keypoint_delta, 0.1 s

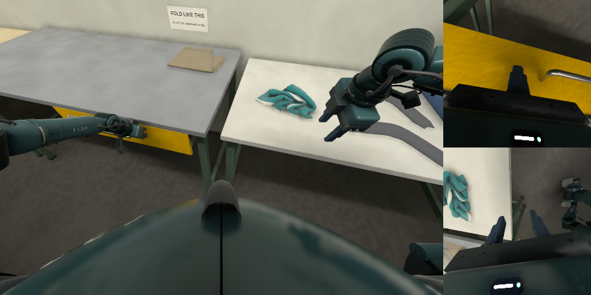R 282 328 322, 0 98 22, -1 22 -98, 50. L -350 576 519, 15 86 49, -97 2 25, 0. Base. Head 0 52. Camera 1330, 0 79 62, 100 0 0

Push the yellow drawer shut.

R500500501 L497500489501498502501498502 B500500500
